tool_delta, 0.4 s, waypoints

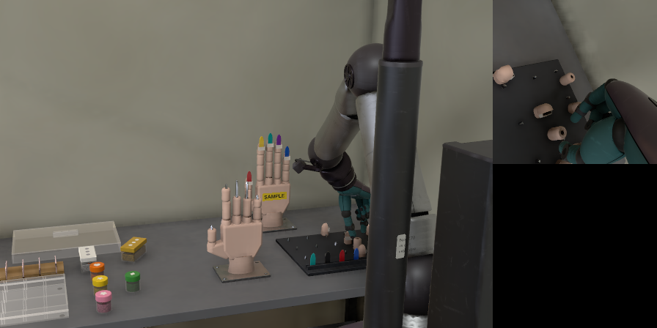R 267 558 1453, 13 98 -13, 67 1 74, 16, tips 15 25 124, 15 69 126, 6 44 74, -10 40 66, -21 39 60. Camera 616, 0 27 96, 100 -1 0

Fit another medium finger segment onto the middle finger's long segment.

R506500527499501500499t500499500i500500500m500500500r500500500l500500500
